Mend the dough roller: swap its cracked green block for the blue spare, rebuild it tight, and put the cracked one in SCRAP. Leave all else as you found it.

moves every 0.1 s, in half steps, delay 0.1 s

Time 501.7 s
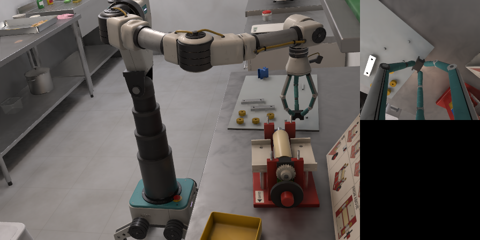C527 R578666554499600500485500401027t500479700i516510699m484510699e497587518

R502536511
R499522504
hold
Rt500505498i499496499m500497499
Rt500499500i500499500m500499500
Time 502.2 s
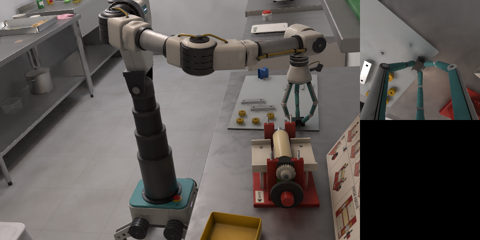C527 R579673556499600500485500401027t500479700i516510699m484510699e498591520

Ri501500500m499500500
Rt500499500i502501500m498501500
Rt500498500i503501500m498501500
Rt500498500i503501500m497501500
Rt500493500i509504500m492504501
hold
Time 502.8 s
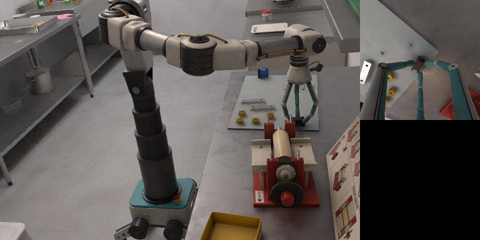C527 R579673556500600500485500401034t500475700i519512699m481512699e498591520

hold
hold
R498478503m499500500
R497458501
R493426493
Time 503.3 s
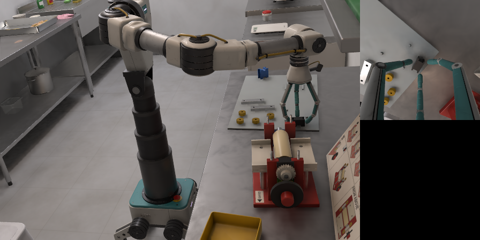C527 R579672556500600500485500401048t500469700i526515699m474515699e498591520

R484406480
R473394461
R463394444
R454400428
R448410415
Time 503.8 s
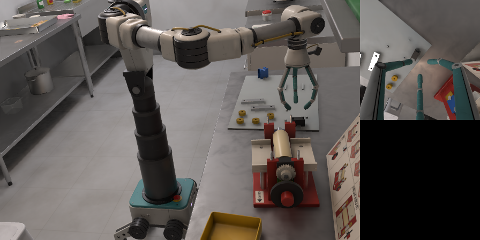C527 R576654550500600500485500401048t500469700i526515699m474515699e494583515

R445422406e434464451
R444428400t500501499
R444436396
R447444392
R449450389
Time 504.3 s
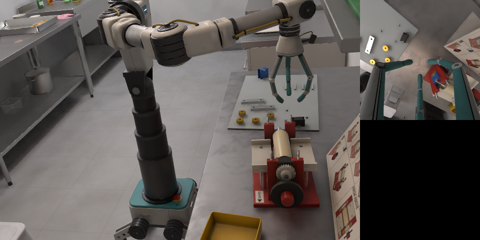C527 R564637528500600500485500401048t500470699i526515699m474515699e477575503

R451456386
R452460381
R454466381
R457470377
R459474377
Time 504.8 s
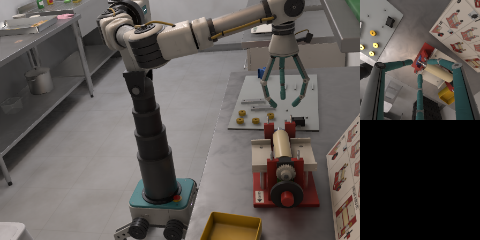C527 R554629503500600500485500401048t500470699i526515699m474515699e466573498

R463480375
R466486374
R470496372
R473504374
R477518384
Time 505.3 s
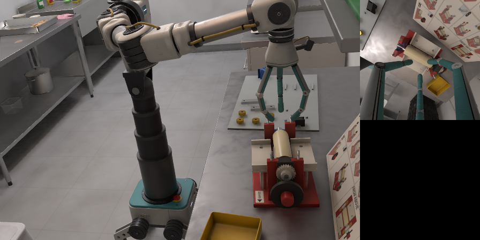C527 R547626476500600501485501401048t500470699i526515699m474515699e462572497

R483530400
R487536429
R493536460
R497524483
hold
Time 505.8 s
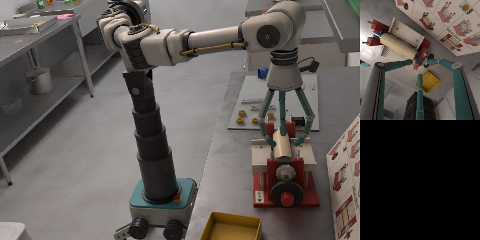C527 R545632458500600501485500401048t500470699i526515699m474515699e465573498

hold
hold
R498512503
R496530502
R496546502
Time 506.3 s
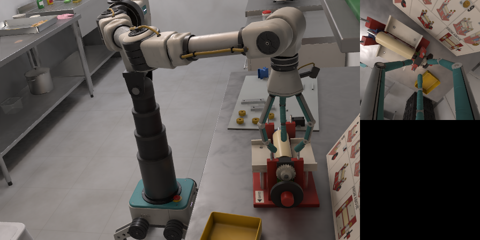C527 R545636457500600500485500401048t500470699i526515699m474515699e465574498

R496552502
R498546503
R498538506
hold
R498508503
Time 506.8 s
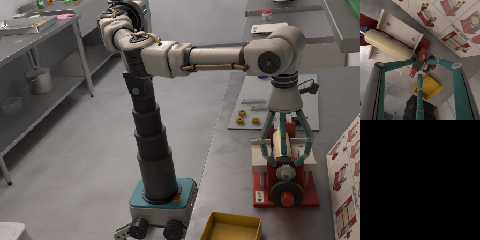C527 R545645457500600500485500401048t500470699i526515699m474515699e464578497

R498500503
Rt500502500i498499500m502499500
Rt500504500i496498500m504497500
hold
Rt500504500i496498500m504498500
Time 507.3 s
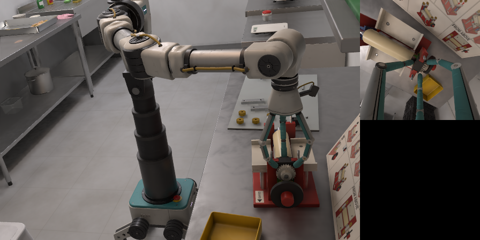C527 R545646457500600500485500401041t500473699i524514699m477513699e464579497

Rt500504500i496498500m504498500
Ri496498500m504498500
Rt500504500i496498500m504498500
Rt500499500i496497500m504497500
Ri496497500m500499500
